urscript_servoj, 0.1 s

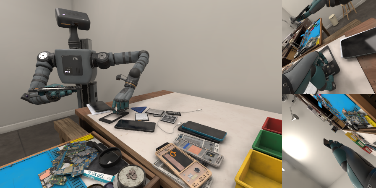R joints 38 2 -54 84 -91 -21 -63, 542 127 230, 37 27 89, 70 55 -46, 30, tips 55 104 74, 27 144 97, 5 153 102, -18 145 98, -40 124 84. L joints 44 102 -64 117 106 -33 -27, 355 333 2, 0 0 -100, -84 55 0, 26, tips 17 -19 107, 16 -75 108, 6 -44 65, -10 -41 58, -21 -40 52. Torso joints 593. Camera 1017 419 269, -97 2 -24, 2 100 1
servoj([0.6718, 0.0284, -0.9489, 1.4670, -1.5854, -0.3629, -1.0924]) # right
rq_move(176) # right
set_thumb([0.055, 0.104, 0.074]) # right
set_index([0.027, 0.144, 0.097]) # right
set_middle([0.005, 0.153, 0.102]) # right
set_ring([-0.018, 0.145, 0.098]) # right
set_little([-0.040, 0.124, 0.084]) # right
servoj([0.7615, 1.7724, -1.1255, 2.0375, 1.8439, -0.5822, -0.4740]) # left
rq_move(187) # left
set_thumb([0.017, -0.019, 0.107]) # left
set_index([0.016, -0.075, 0.108]) # left
set_middle([0.006, -0.044, 0.065]) # left
set_ring([-0.010, -0.041, 0.058]) # left
set_little([-0.021, -0.040, 0.052]) # left
set_torso([0.593])

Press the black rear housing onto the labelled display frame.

servoj([0.6722, 0.0284, -0.9494, 1.4668, -1.5870, -0.3638, -1.0905]) # right
set_index([0.027, 0.143, 0.097]) # right
set_ring([-0.018, 0.145, 0.097]) # right
servoj([0.7728, 1.7859, -1.1092, 2.0456, 1.8572, -0.6052, -0.4713]) # left
rq_move(227) # left
set_thumb([0.017, -0.028, 0.104]) # left
set_index([0.018, -0.063, 0.104]) # left
set_middle([0.006, -0.044, 0.064]) # left
set_ring([-0.010, -0.041, 0.057]) # left
